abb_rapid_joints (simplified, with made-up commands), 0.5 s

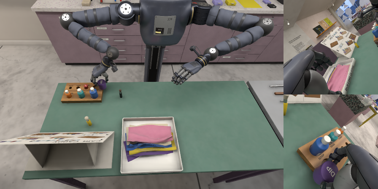R joints 53 85 -83 141 37 -99 133, 322 -402 78, 0 0 -100, 31 -95 0, 45, tips 15 16 124, 24 76 126, 6 76 126, -10 42 56, -22 42 51. L joints 97 61 -116 135 3 -15 78, 430 52 205, 30 -46 -84, -41 73 -54, 65, tips 15 -7 124, 21 -87 126, 4 -87 125, -12 -88 121, -27 -89 109. Torso joints 743. Base. Camera 978 -198 826, -59 6 -80, 6 100 3
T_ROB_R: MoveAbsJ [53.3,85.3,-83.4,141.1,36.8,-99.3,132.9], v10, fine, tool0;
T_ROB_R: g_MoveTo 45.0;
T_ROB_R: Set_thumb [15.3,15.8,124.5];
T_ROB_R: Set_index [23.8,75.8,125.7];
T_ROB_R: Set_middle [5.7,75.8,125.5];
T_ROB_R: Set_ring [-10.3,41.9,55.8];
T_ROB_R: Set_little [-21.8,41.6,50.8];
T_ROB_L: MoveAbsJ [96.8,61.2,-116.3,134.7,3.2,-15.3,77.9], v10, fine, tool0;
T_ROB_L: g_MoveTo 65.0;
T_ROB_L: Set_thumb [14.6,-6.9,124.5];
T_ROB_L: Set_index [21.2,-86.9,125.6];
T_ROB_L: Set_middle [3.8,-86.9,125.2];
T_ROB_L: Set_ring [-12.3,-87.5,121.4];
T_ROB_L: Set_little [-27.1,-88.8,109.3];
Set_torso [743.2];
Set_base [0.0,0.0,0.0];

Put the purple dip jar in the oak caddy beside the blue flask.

T_ROB_R: MoveAbsJ [51.9,94.5,-83.6,138.4,35.5,-85.9,123.8], v100, fine, tool0;
T_ROB_R: g_MoveTo 30.1;
T_ROB_R: Set_thumb [16.2,33.8,121.4];
T_ROB_R: Set_index [22.8,66.4,124.3];
T_ROB_R: Set_middle [5.6,66.6,123.3];
T_ROB_R: Set_ring [-10.1,41.8,56.4];
T_ROB_R: Set_little [-21.4,41.5,50.6];
T_ROB_L: g_MoveTo 65.2;
T_ROB_L: Set_thumb [14.6,-6.8,124.5];
T_ROB_L: Set_index [21.1,-87.1,125.6];
T_ROB_L: Set_middle [3.9,-87.2,125.2];
T_ROB_L: Set_ring [-12.3,-87.7,121.4];
T_ROB_L: Set_little [-27.0,-89.5,109.1];
